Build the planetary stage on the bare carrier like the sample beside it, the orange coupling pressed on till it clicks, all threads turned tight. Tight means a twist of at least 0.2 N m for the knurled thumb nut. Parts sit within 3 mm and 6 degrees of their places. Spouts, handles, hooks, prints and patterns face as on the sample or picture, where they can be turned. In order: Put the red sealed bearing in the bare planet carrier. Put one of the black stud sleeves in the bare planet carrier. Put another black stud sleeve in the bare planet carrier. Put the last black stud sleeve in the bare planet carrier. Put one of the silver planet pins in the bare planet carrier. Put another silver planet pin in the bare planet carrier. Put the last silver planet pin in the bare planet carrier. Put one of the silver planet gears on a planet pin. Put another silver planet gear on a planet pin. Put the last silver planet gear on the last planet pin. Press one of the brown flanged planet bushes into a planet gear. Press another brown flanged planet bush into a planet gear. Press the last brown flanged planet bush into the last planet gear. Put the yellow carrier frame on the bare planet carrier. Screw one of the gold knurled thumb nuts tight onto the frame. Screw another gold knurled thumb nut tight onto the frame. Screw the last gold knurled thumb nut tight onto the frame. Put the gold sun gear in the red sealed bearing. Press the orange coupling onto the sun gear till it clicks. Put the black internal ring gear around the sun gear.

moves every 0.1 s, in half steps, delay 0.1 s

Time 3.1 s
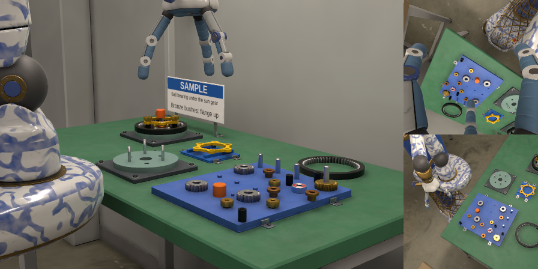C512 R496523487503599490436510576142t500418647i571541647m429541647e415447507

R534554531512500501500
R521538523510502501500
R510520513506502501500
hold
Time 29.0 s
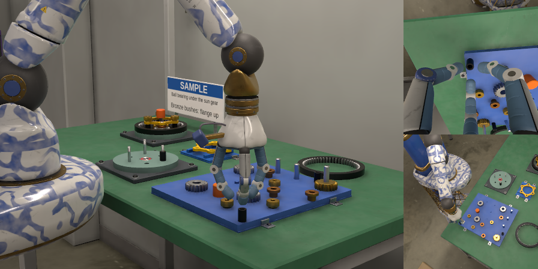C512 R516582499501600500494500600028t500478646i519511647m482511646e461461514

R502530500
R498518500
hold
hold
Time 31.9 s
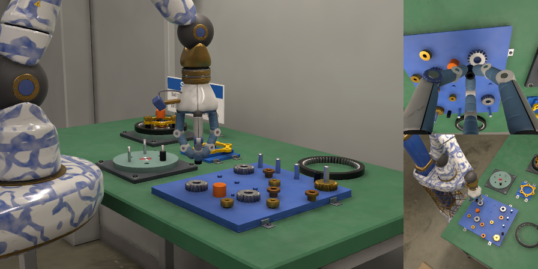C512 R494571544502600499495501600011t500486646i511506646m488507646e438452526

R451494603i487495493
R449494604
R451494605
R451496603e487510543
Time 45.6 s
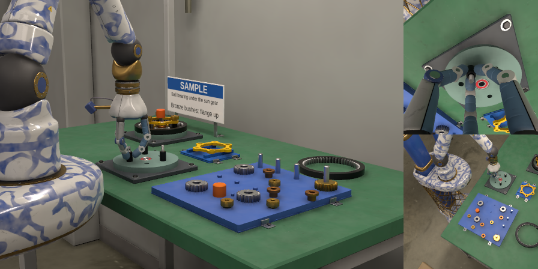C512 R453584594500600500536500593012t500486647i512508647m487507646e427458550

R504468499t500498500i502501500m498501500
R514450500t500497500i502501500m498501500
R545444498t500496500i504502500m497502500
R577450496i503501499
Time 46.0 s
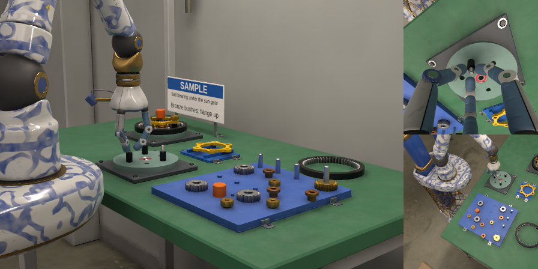C512 R454578594500600501536500593017t500484647i514509647m485508646e426456546

R597464494t500498500
R606476493m499501500
R608486493
R608490493
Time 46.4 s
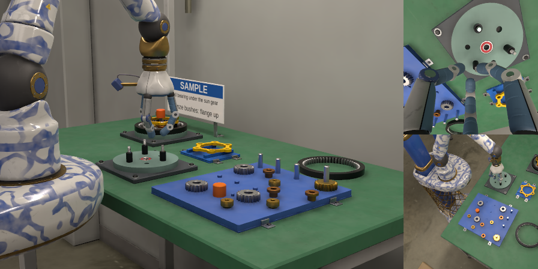C512 R475570592499600500536500593023t500480647i517510646m483509646e434457545

R608494493
R608498493
R608502493500498498500
R608506493
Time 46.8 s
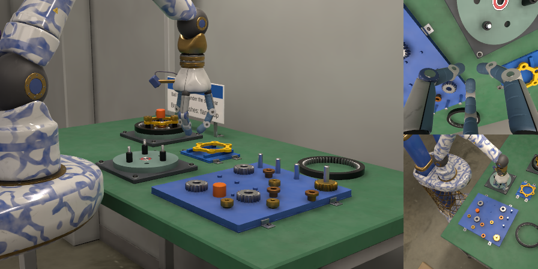C512 R495568591499600500536500593023t500480647i517510646m483510646e443461548

R608510493
R606514493
R604522493
R598530492
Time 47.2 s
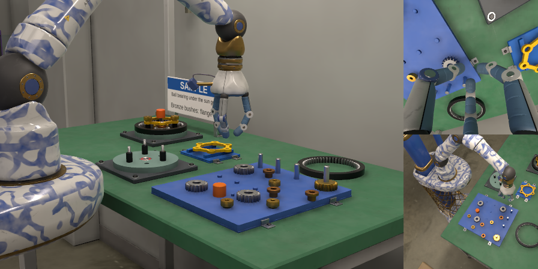C512 R517570589499600500535501593023t500480647i517510646m483510646e456471551

R577538496
R551540498
R522526501
hold
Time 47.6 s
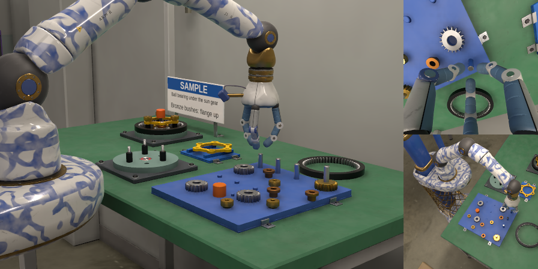C512 R534578588499600500536501593023t500480647i517510646m483510646e468483553

hold
R498500500500500498500
R500500500
hold
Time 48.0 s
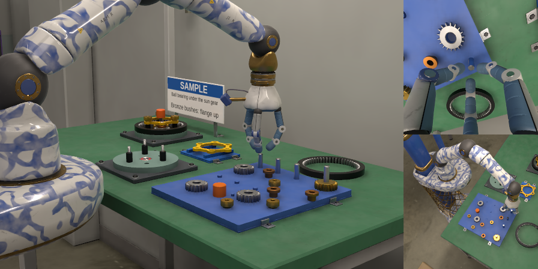C512 R534579588500600500536500593023t500480647i517510646m483510646e469484553

R500502500
R500518500
R498532502
R498534502
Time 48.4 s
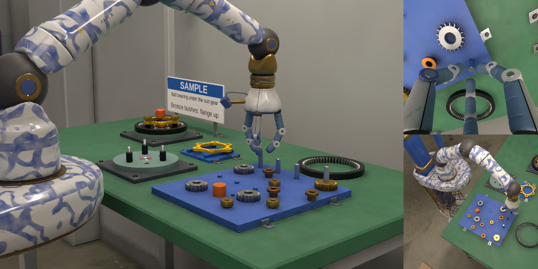C512 R534581588500600500536500593023t500480647i517510646m483510646e469484553

R500528500
R500516498
hold
R500500500
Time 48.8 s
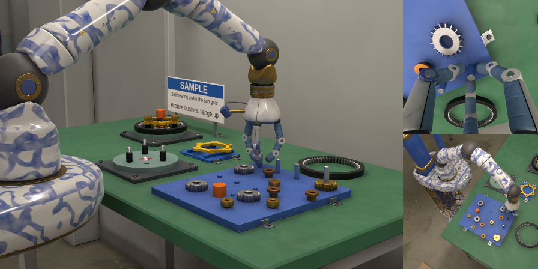C512 R534586588500600500536500593023t500480647i517510646m483510646e470487554

hold
Rt500503500i498499500m502499500
Rt500505500i496498500m504498500
Rt500505500
Rt500505500i496498500m504498500
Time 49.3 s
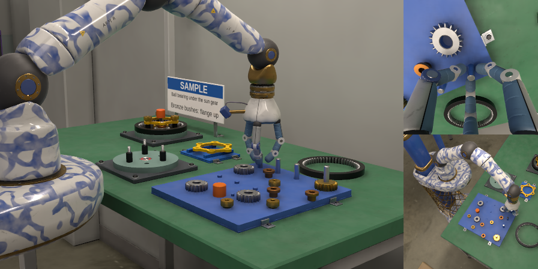C512 R534586588500600500536500593016t500485647i514508646m486508646e470487554

Rt500505500i496498500m504498500
Rt500505500i496498500m504498500
Rt500506500i496497500m504498500
Rt500502499i499499499m501499499
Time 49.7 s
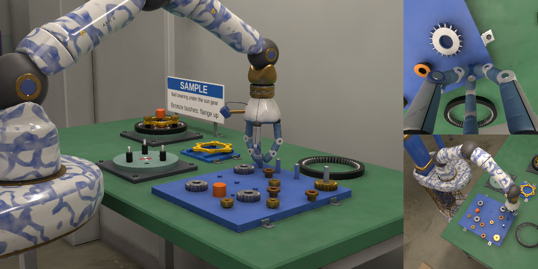C512 R534586588500600500536500593009t500489647i512507647m489507647e470487554

Rt500507496i491494495m509495495
Rt500513492i484490489m516491489
R500496500t500516490i480488486m520488486
R500484500m519489487
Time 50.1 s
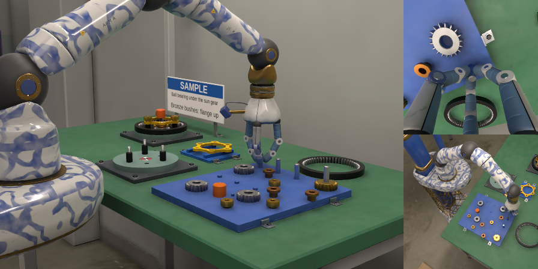C512 R534586588500600500536500593006t500490646i511507646m490506646e470487554

R498472500
R490458503
R475452507
R447454518e453456504
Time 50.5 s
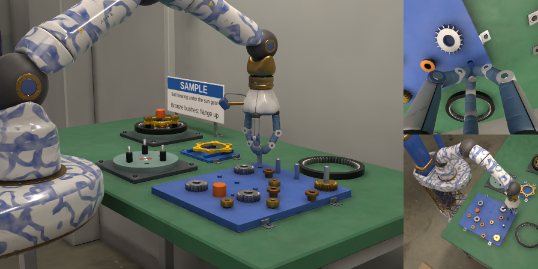C512 R533580589501600500536500593006t500491646i510507646m490506646e468484553

R420464526
R403474530
R401484530
R399492532
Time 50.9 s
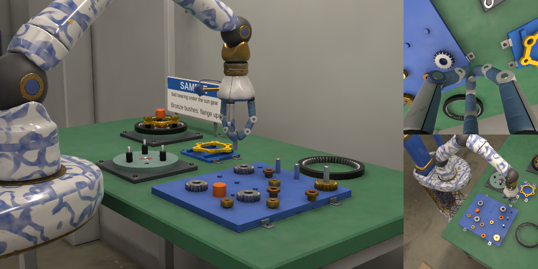C512 R516573594501600500536499593006t500491646i510507646m490506646e457474554

R399496532
R399500532
R400504530
R399510532
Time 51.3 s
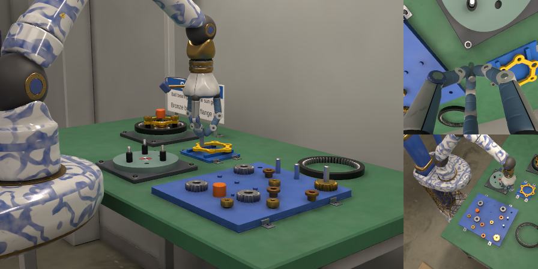C512 R493573601501600500536499593006t500491646i510507646m490506646e443466554

R403512530
R418514526
R437514520
R456518513
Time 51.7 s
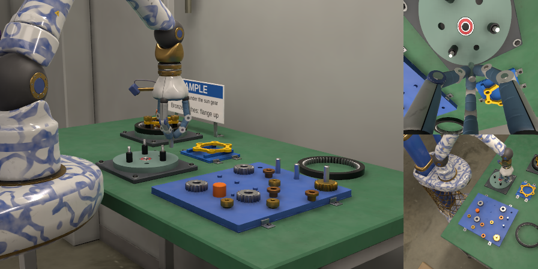C512 R477575607501600500536499593006t500491646i510507646m490506646e436464555

R471518508500500500500
R485512504
hold
R500500500
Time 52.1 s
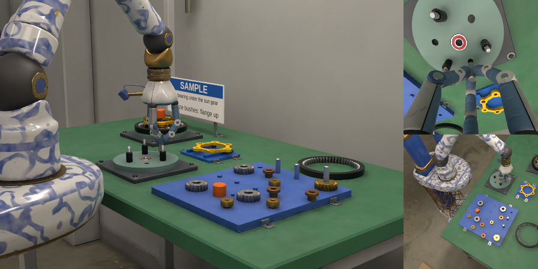C512 R472578608501600500536500593006t500491646i510507646m490506646e434464557

hold
Rt500516490i478487484m521489485
R498502498502500500500t500518490i476486483m523488484
R499504496504500500500t500518489i476486482m523487483
R499508496
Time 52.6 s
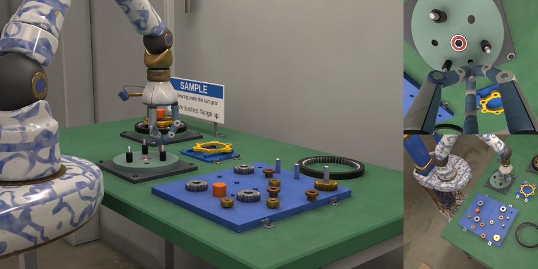C512 R471579608501600501535499593006t500491646i510506646m490506646e434464557

R500510498
R500510500
R500510498
R500510498
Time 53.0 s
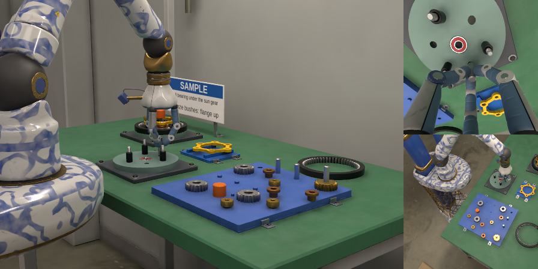C512 R471581608501600502536498593006t500491646i510506646m490506646e435464557

R500510500
R500510500
R500514500
R500516500
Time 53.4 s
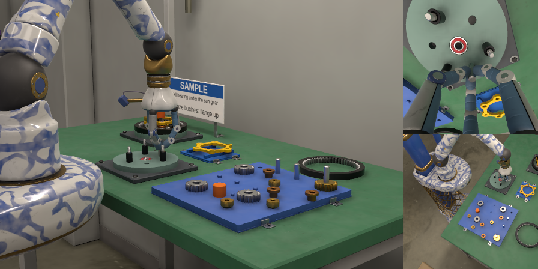C512 R471582608501600502536498593005t500491646i510506646m490506645e435465558

R500516500
R500518500
R500520500
R498520500
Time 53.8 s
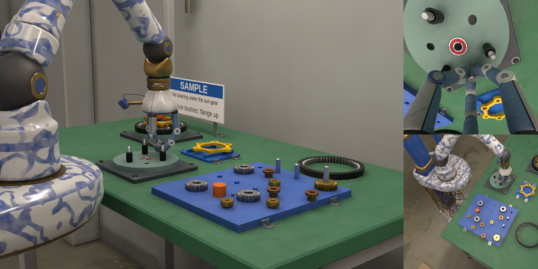C512 R472584608501600502536498593005t500491646i510506646m491506645e436466559

R498520500
hold
R502500502500500500500
R500500500
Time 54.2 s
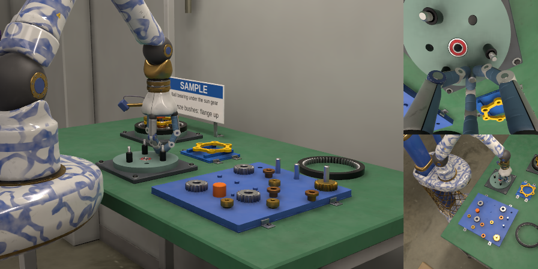C512 R471585608501600502536498593005t500491646i510506645m490505645e436466559

hold
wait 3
R500500500t500517490i479487485m521488486
R500498500t500508496i490494495m510494495
R500494500t500499500i499500500m501500500
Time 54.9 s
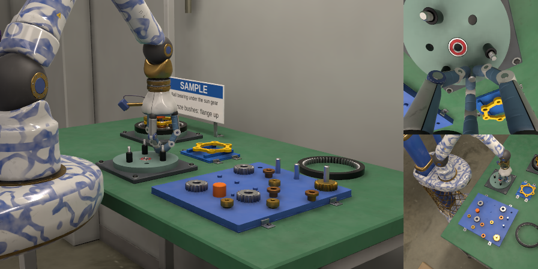C512 R472585608501600502536498593006t500491646i510506646m490505645e436466559

R500486500i501500500m499500500
R502464498t500499499i501501499m499501499
R511444495t500499499i501501499m499501499
R545448481500496500500t500497499i502501499m497502499
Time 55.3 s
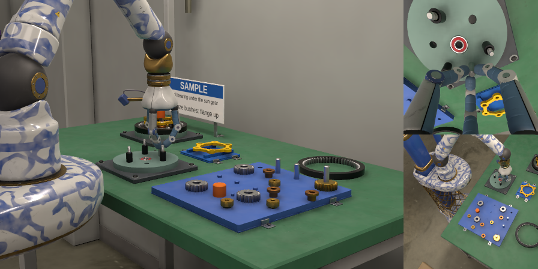C512 R472580608501600502536497593010t500489646i513508646m489506646e435465557

R581464466498492500500t500493500i504502500m495503500
R604478457498488500500t500493501i504502501m496503501
R607488453498488500500m497502501
R607494453498488500500m498501501
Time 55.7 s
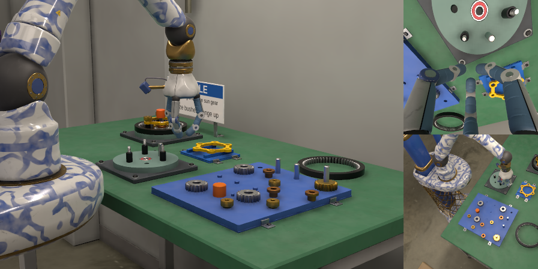C512 R488573600501600501530498595021t500482646i516509646m484509646e440463552

R607498453498490500500
R608502455500490500500t500499500
R608504455500488500500
R606506455500488498500
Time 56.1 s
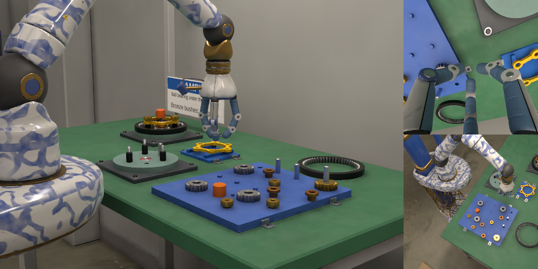C512 R511572591500600501522499598023t500480646i517510647m483510646e452467550

R607508453498490498500
R607512453498490498500
R602518456500490498500
R583524466500488498500
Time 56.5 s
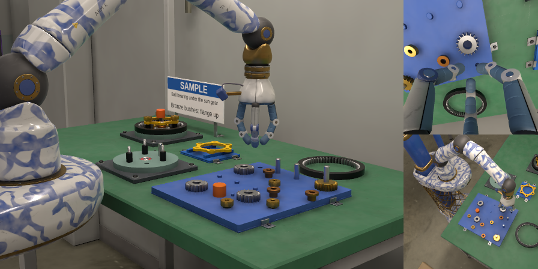C512 R533574581500600500514500599023t500480646i517510647m483510646e466476548

R558526475500490498500
R530518488500494498500
R511508495
hold
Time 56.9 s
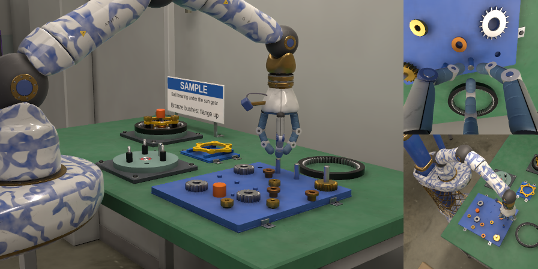C512 R544579577500600500508500600023t500480646i517510647m483510646e475485545

hold
R498516500
R498534500
R498538500
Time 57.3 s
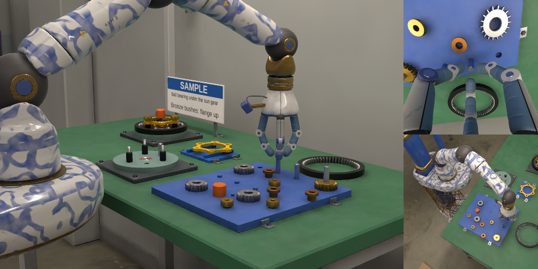C512 R543582576501600500508500600023t500480646i517510647m483510646e475486546

R500528500e502514512
R500514500500500500500e501510510
hold
R500500500
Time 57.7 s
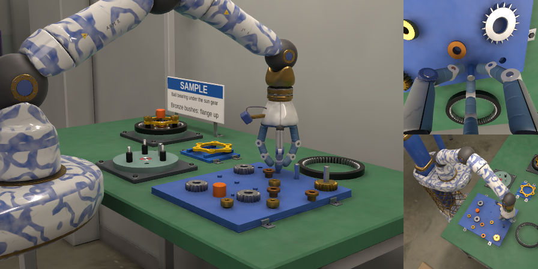C512 R543586577501600500508500600023t500480646i517510647m483510646e476488547

hold
Rt500502500i498499500m502499500
Rt500504500i496497500m504498500
hold
Rt500504500i496497500m504498500
Rt500504500i496498500m504498500
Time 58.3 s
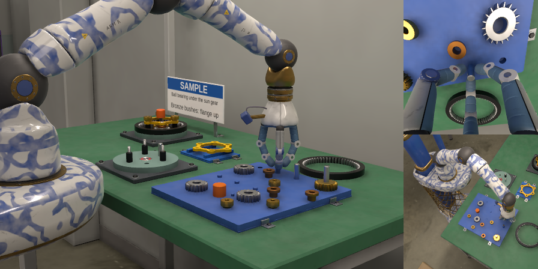C512 R543586577501600500508500600016t500483646i514508647m486508646e476488547

Rt500504500i495498500m504498500
Rt500504500i495498500m504497500
Rt500501500i498499499m501499499
Rt500506497i491495494m509495495
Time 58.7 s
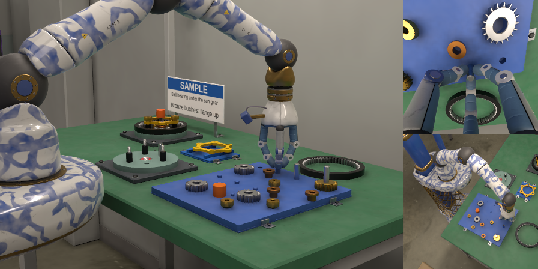C512 R543586577501600500508500600009t500487647i510506648m489507647e476488547

Rt500512493i484490488m516491489
R500498500t500515491i480488486m520489486
R500484500i482489487
R498470500
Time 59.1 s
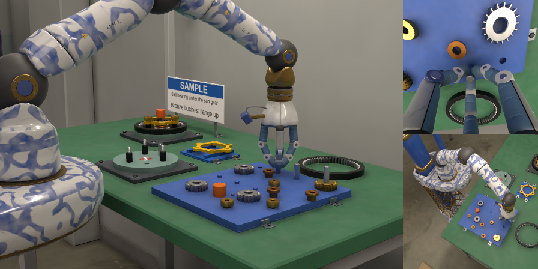C512 R543586577501600500508500600006t500488646i509505646m490506646e476488547

R494454501500502500500m518489488
R485446504500504500500
R456446515500504500500
R422454524498504502500
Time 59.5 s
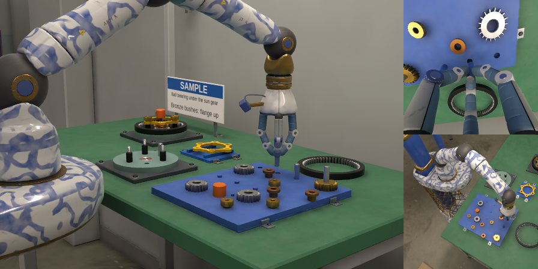C512 R542578577501600500510500600006t500489646i509505646m490506646e473484546

R403464530498506502500
R399472532500506500500
R397478531500506500500
R395480531500506502500
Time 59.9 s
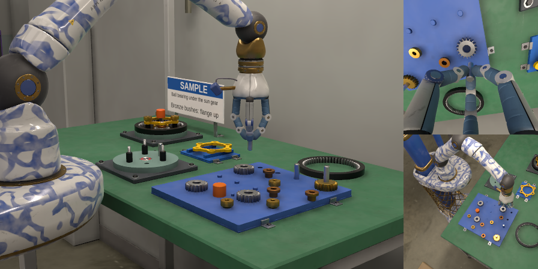C512 R524570583501600500514500599006t500489646i509505646m490506646e460471547

R397484533
R397488533500504502500
R395490531500506502500
R395492531500506502500
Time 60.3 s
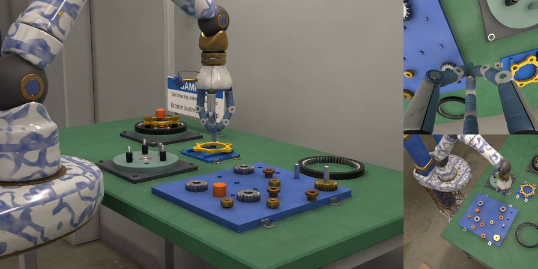C512 R500567590501600500517500598006t500489646i509505646m490506646e444461546

R397496531500506502500
R399500534
R397506533498504502500
R397510531498506502500
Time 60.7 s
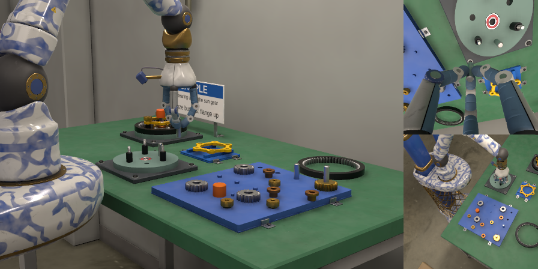C512 R481566596501600500521500598006t500489646i509505646m490506646e436458545

R399518532500506502500
R404526528500506500500
R423536523500506500500
R445540517
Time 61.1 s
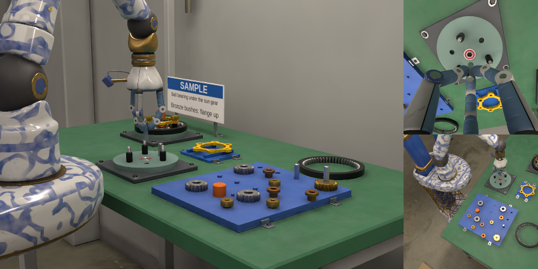C512 R460570603501600499525501597006t500489646i509505646m490506646e429457547

R470538510502504502500
R485532504502504502500
R494518501500504500500
R498506500500502500500
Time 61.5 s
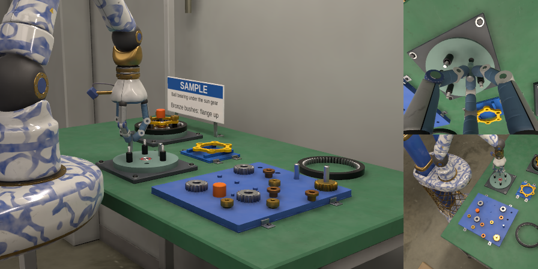C512 R452578605500600499528500596006t500489646i509505646m490506646e427459552

hold
Ri483489488
Rt500516490i481488486m521487485
R502502500t500518489i479487484m523486483
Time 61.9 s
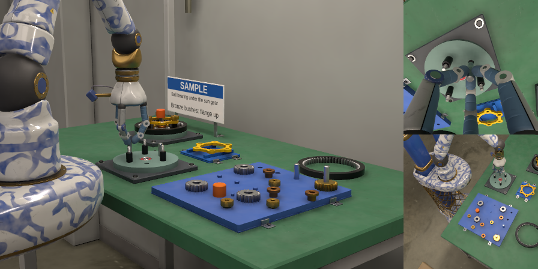C512 R452579605500600499529500596006t500489646i509505646m490506646e427459552

R502506502i478487484
R500508502498500500500
R498508500
R500510498
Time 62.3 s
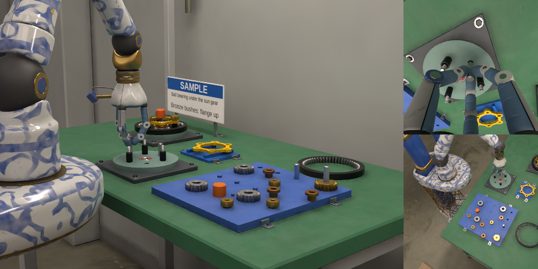C512 R452580606500600499529501596006t500489645i509505646m490506646e427460553

R500510498e495504509
R500510500
R498510500
R500512500
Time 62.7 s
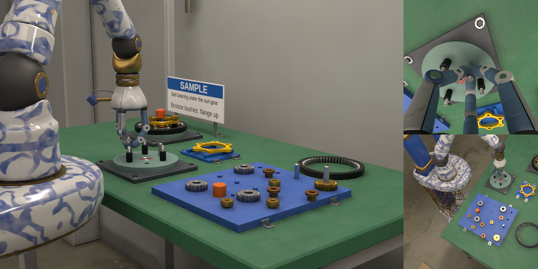C512 R452582606501600499529501596005t500489645i508505646m490506646e427461555

R500514500
R500514500
R500516498
R500518498500500500500
